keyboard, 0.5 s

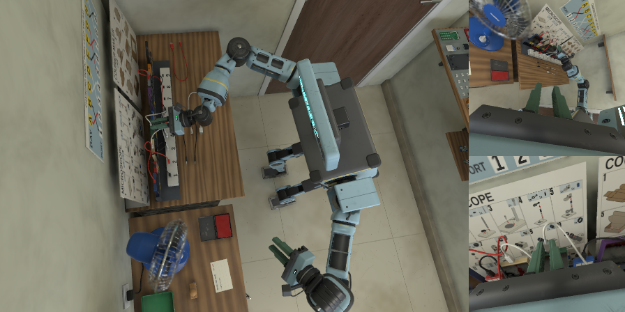R -188 1244 487, -96 26 -12, -12 0 99, 11. L 243 1005 13, -55 53 65, 20 -67 72, 22. Base. Camera 1436, 11 95 28, 99 -11 0

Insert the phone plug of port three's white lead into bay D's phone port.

R> f8 x11
